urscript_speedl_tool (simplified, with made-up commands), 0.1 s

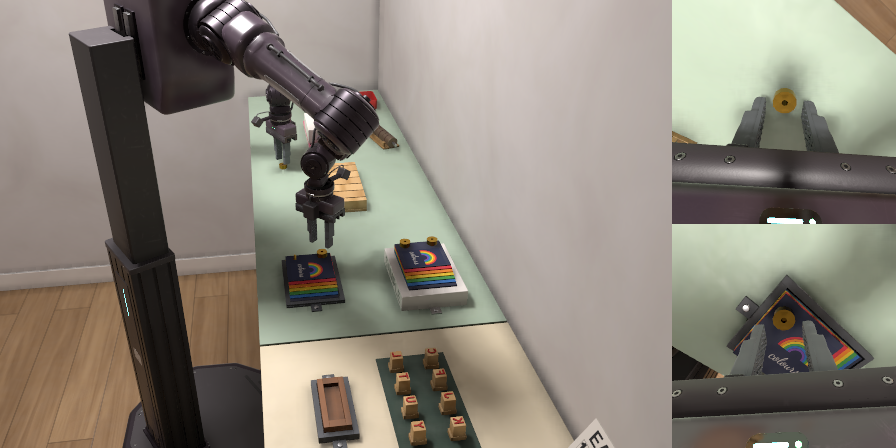R -48 836 1342, 0 100 0, 81 0 -58, 36. L -181 875 1894, 0 100 -1, -59 0 81, 36. Base. Camera 913, -1 51 86, 100 2 0

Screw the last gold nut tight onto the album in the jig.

right: speedl(in_tool([0.000, 0.000, 0.000, 0.00, 0.00, 0.00]), a=5)
right: rq_move(171)
left: speedl(in_tool([0.000, 0.007, 0.066, 0.00, 0.00, 0.00]), a=5)
left: rq_move(172)
set_base([0.000, 0.000, 0.00])
